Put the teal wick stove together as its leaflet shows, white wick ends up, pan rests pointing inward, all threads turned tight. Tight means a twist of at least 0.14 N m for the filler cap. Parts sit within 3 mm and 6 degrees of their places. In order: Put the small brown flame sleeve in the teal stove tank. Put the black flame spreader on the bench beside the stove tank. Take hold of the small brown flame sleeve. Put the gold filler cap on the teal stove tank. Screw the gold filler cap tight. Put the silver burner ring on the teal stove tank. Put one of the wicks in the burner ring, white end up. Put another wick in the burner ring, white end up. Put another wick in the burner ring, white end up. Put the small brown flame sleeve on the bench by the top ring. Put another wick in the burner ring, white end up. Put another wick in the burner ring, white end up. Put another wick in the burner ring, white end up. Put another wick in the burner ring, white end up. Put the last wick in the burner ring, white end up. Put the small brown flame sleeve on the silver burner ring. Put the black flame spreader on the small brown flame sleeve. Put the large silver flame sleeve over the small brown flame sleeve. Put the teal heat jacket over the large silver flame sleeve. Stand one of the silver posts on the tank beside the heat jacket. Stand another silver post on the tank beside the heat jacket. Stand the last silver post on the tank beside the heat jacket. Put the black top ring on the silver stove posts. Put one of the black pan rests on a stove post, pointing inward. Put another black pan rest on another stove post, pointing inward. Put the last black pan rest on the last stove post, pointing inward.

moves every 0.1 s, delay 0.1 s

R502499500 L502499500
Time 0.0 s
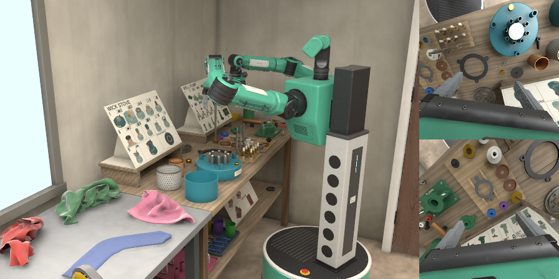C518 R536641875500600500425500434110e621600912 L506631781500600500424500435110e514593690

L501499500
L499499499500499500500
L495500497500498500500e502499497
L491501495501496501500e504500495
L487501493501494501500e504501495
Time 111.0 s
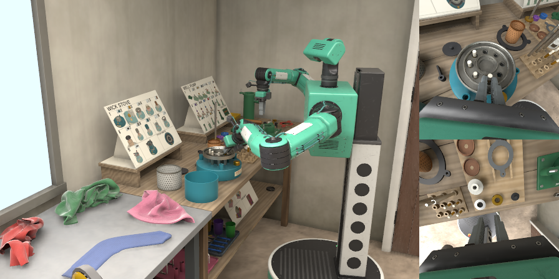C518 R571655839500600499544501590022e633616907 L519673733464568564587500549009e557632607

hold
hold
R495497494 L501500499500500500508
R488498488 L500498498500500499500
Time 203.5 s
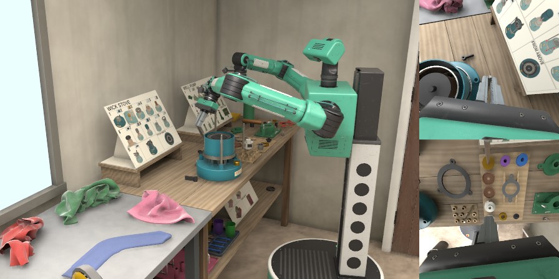C518 R541635842500600500530500596000e609604901 L485650760455582464437500578007e526588690

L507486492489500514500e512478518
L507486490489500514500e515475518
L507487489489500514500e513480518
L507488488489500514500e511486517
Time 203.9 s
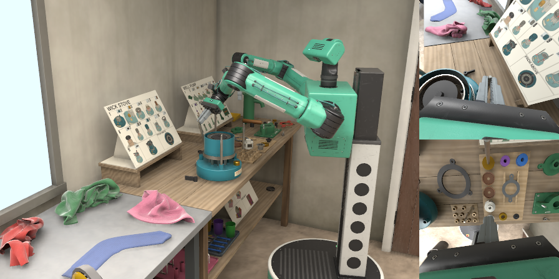C518 R541635842500600500530500596000e609604901 L488644757440563451437500578007e532578697

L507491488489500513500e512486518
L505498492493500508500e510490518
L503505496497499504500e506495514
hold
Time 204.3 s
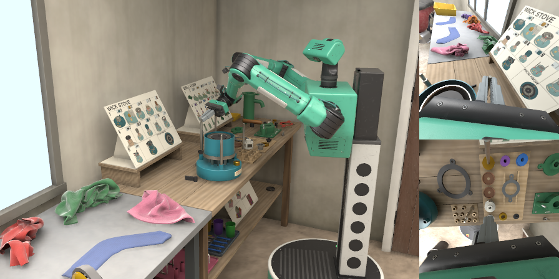C518 R541635842500600500530500596000e609604901 L490641754430543443437501578007e537571704

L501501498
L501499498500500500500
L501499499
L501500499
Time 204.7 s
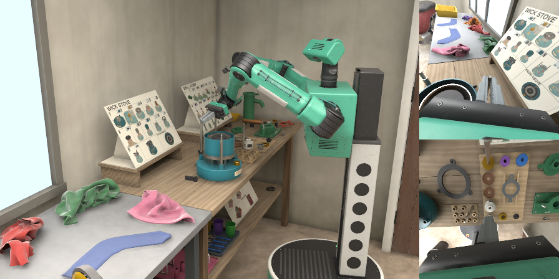C518 R541635842500600500530500595000e609604901 L490643753430542442437500577007e537571705

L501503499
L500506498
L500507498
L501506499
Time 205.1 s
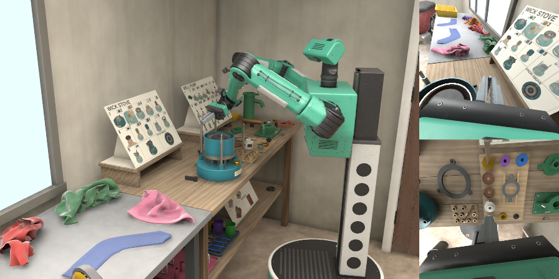C518 R541635842500600500530500596000e609604901 L490644753430542442437501577007e537572706

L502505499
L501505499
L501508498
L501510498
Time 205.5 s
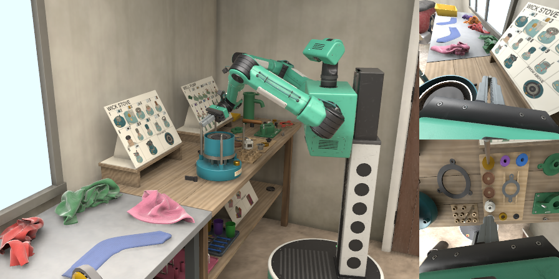C518 R541635842500600500530500596000e609604901 L490647753430542442437501577007e536574706

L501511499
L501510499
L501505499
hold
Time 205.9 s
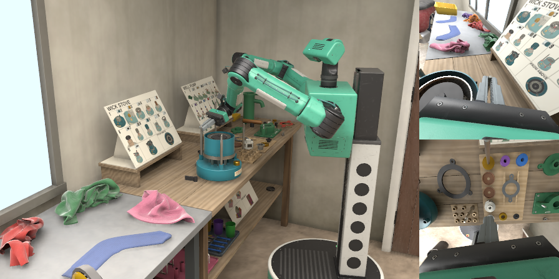C518 R541635842500600500530500596000e609604901 L490652753430542442437501577007e535577707

hold
R502503491500500500510 L501500499500500500511
R503509481 L501497499
R504520472 L500485499
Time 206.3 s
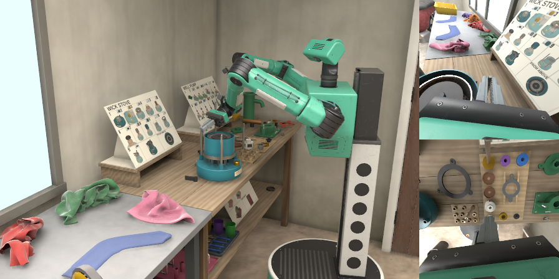C518 R541636841500600500530500596008e608604900 L490652753430542442437500577011e535577708

R506531466501500500506 L500473497e507485494
R507536461 L498473493502500498500e506484486
R507535461500500500506 L494481487504500495500e501489477
R506530462 L487489477507500491500e497494463
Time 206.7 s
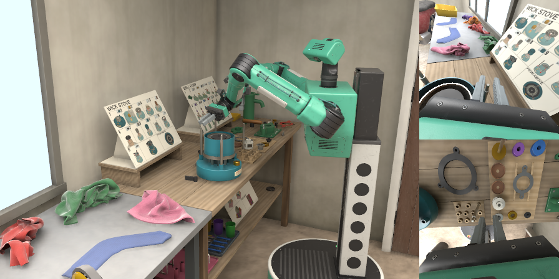C518 R543648827500600501530499595016e601605898 L489644752430543443437501577018e537572704

R505522467 L482493469510500488500
R503511480 L481497466512500486500
R502503493 L482499466512500486500
L482500467511500486500
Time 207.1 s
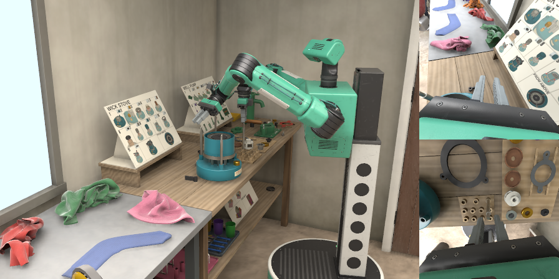C518 R545659814500600501530499596022e592607894 L482641740439562450437500578018e535570684

L481500467511500486500e499511455
L481501467512500486500e500513458
L482502467512500486500e500516462
L482503466511500486500e500518466
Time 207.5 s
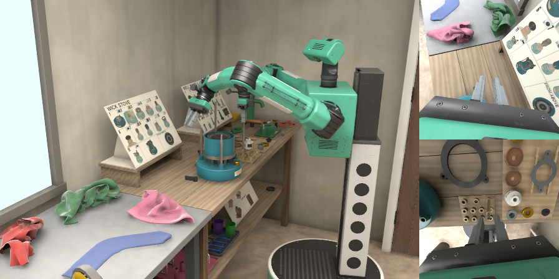C518 R545659815500600500530500596022e592607894 L474641726454581463437500578018e535575663

L482503467511500486500e500519471
L482503468511500486500e499520475
L482503468512500486500e498521479
L482503468512500486500e497521484
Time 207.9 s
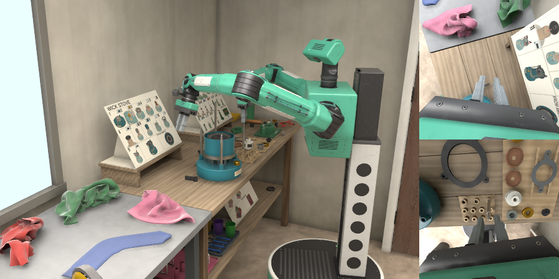C518 R545659815500600500530500596022e592607894 L465643712474594478437500578018e536583649

L483504468511500486500e496520490
L484504470510500487500e494519496
L486504475509500489500e494517500
L492503485505500494500
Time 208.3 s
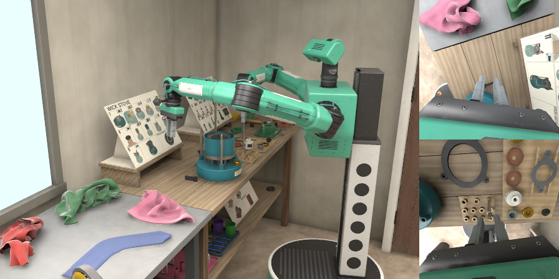C518 R545659814500600500530500596022e592607894 L457645698494600495437500578018e535591644

L499500495
hold
L502498500
hold
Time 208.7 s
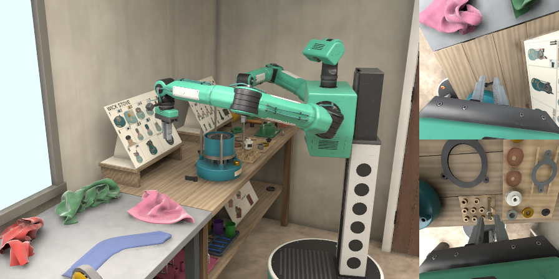C518 R545659814500600500530499596022e592607894 L455646694500600500437500578018e534593643

hold
hold
L501499501
hold
hold
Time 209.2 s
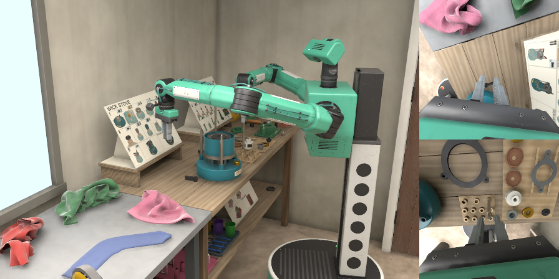C518 R545659814500600500530499596022e592607894 L455646694500600500437500578018e534593643

hold
R501506500
R501513500500500501500
R501516500e500506502
R501515500e499503500
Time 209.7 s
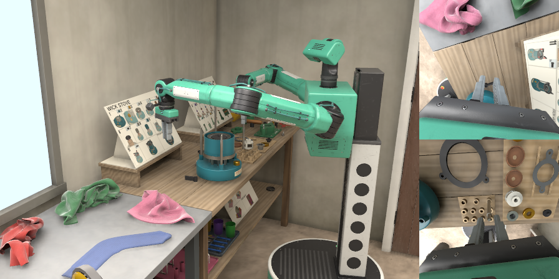C518 R545662814500600500530500596022e592608894 L455646694500600500437500578018e534593644

R501510500
hold
hold
R501499500500500500478
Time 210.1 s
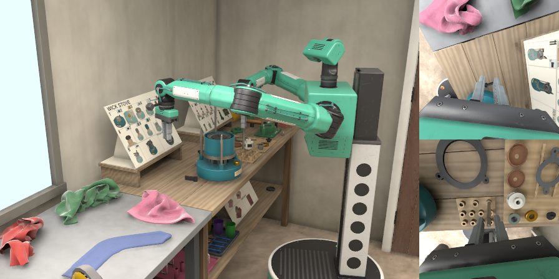C518 R545666815500600500530500596022e592609894 L455646694500600500437500578018e534593644

hold
hold
hold
hold
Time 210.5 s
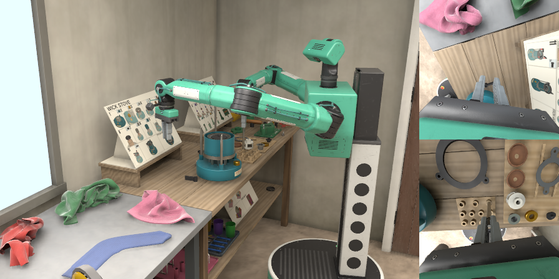C518 R545666815500600500530500596007e592609894 L455646694500600500437500578018e534593644

hold
R501485499
R501471497500501500500
R498466488500504500500 L501499499
R495468477500508500500
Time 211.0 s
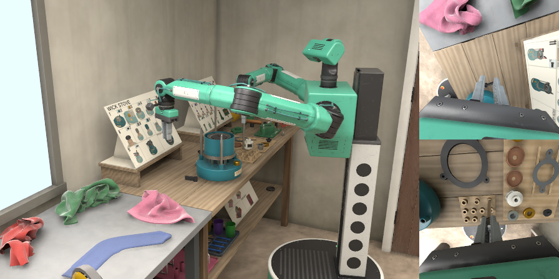C518 R545658814500600500531500595007e592607894 L455646695500600500437500578018e534593644

R491470465500512500500
R488473456500515500500e465476469
R487477452500516500500e464474463
R488482451500517500500
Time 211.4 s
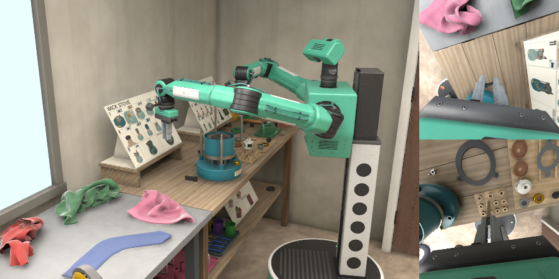C518 R540646798500600500549500587007e580598884 L455646694500600500437500578018e534593644

R488487450500517500500
R487492449500518500500
R487497448499518501500
R487503449499518501500
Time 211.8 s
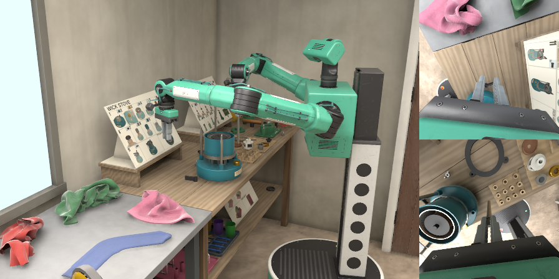C518 R534642775501600501570499571007e566589865 L455646694500600500437500578018e534593643

R489508456500515500500
R491510465500512500500
R495506481499507501500
hold
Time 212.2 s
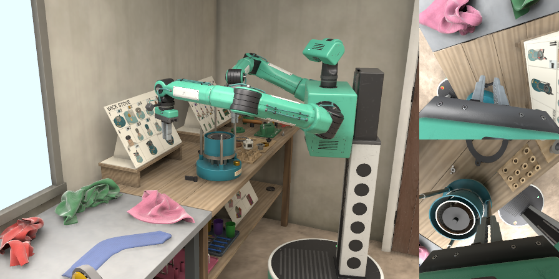C518 R530645757501600501584499555007e556587847 L455646694500600500437500578018e534593643

R502499502
R502499502500500500500
hold
R502501500
